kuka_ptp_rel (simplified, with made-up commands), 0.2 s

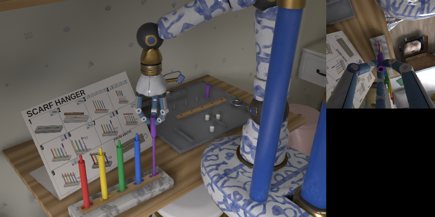R joints 22 6 80 116 -4 64 -75, 257 284 258, -4 1 -100, -71 71 4, 13, tips 0 -15 146, 13 7 147, -12 7 146. Torso joints 587. Base. Camera -531 822 834, 70 -51 -49, -59 -81 0

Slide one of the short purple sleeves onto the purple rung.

PTP_REL {A1 0.96, A2 4.55, A3 -1.98, A4 3.53, A5 2.73, A6 -5.72, A7 -4.38}
GRIP(0.0)
SET_thumb({thumb_x 1.0, thumb_y 1.0, thumb_z -0.8})
SET_index({index_x -1.9, index_y -0.6, index_z -1.7})
SET_middle({middle_x 0.4, middle_y -1.7, middle_z -1.4})
